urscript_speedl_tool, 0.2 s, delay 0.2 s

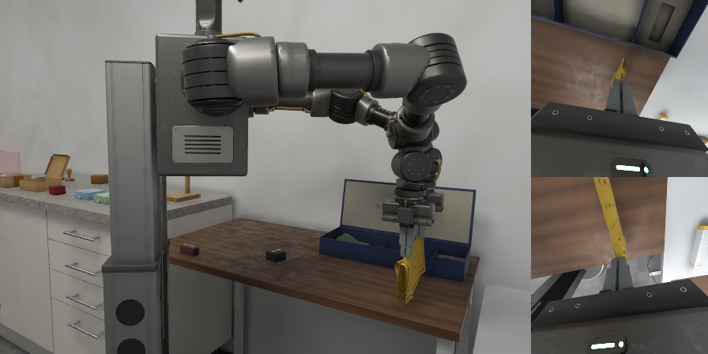R 344 286 906, 1 100 -1, 85 -1 -52, 2. L 437 285 1063, 1 100 -1, 86 -1 -52, 2. Base. Camera 420, 0 12 99, 100 -2 0

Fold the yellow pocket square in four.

speedl(in_tool([0.003, -0.136, 0.114, -0.27, -0.01, 0.00]), a=5) # right
rq_move(252) # right
speedl(in_tool([-0.001, -0.135, 0.114, -0.27, 0.00, 0.04]), a=5) # left
rq_move(243) # left
set_base([0.000, 0.000, 0.00])
